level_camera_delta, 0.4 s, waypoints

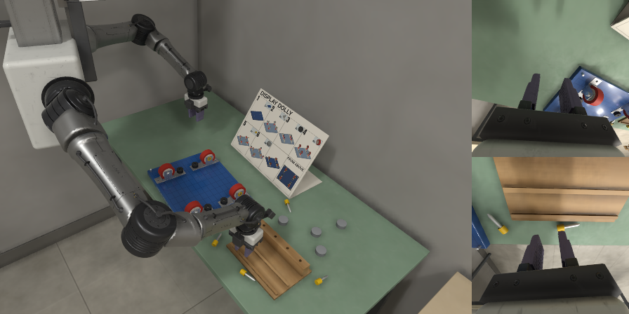R 82 956 708, 1 100 0, 76 -1 -64, 29. L -128 903 1378, 0 100 0, 76 0 -65, 36. Base. Camera 1052, 4 63 77, 100 -6 0

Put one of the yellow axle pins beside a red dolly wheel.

R502531467499496500500 L500500500500500500500 B500500500
